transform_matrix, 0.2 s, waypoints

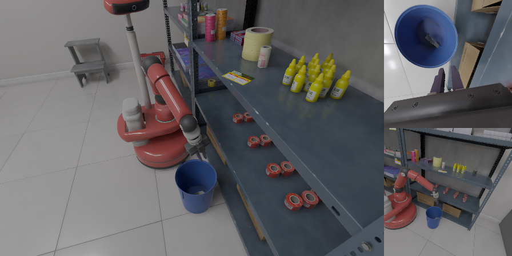R 175 -544 436, 24 -14 -96, 93 30 19, 16. Camera -3 -1126 1172, 17 73 -66, 97 -26 -4
matrix: -0.265 0.934 0.241 0.175 0.943 0.303 -0.138 -0.544 -0.202 0.191 -0.961 0.436; gripper: 0.016

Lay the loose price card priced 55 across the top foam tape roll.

matrix: -0.116 0.960 0.256 0.178 0.972 0.162 -0.167 -0.542 -0.202 0.229 -0.952 0.493
